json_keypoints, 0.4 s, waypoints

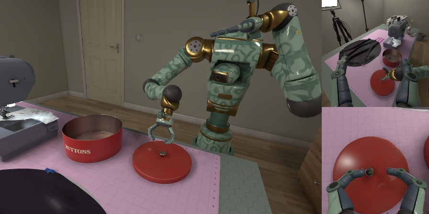R 426 -185 70, 57 -1 -82, 0 -100 1, 31, tips 0 -21 84, 0 21 85. L 386 -54 414, 56 -78 -30, -83 -55 -10, 83, tips 0 50 96, 0 -49 97. Camera 861 -44 369, -89 -30 -35, -35 93 8
{"right": {"points": [357.2, -184.6, 169.0, 425.7, -159.8, 70.3, 425.5, -211.1, 70.6], "thumb": [0.0, -21.2, 84.2], "index": [0.0, 21.0, 85.0]}, "left": {"points": [319.2, 39.5, 449.9, 343.1, -82.1, 408.7, 428.5, -25.2, 419.5], "thumb": [0.0, 49.7, 96.4], "index": [0.0, -49.4, 96.7]}}

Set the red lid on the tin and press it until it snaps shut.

{"right": {"points": [356.4, -170.3, 145.1, 424.7, -144.9, 46.4, 424.6, -196.6, 46.6], "thumb": [0.0, -21.8, 84.3], "index": [0.0, 21.4, 84.9]}, "left": {"points": [319.1, 39.6, 449.8, 343.1, -82.0, 408.6, 428.5, -25.1, 419.5]}}
